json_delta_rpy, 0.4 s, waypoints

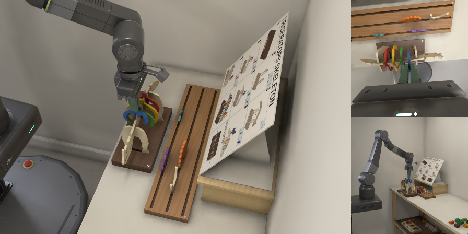R 527 107 202, 0 0 -100, 7 -100 0, 5. Camera 880 -601 1072, -20 62 -76, 95 32 0

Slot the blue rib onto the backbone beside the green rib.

{"arm": {"position": {"x": 1.4, "y": 0.6, "z": -10.0}, "rotation": {"roll": 0.2, "pitch": 0.5, "yaw": 0.0}, "grip": 0.00}}
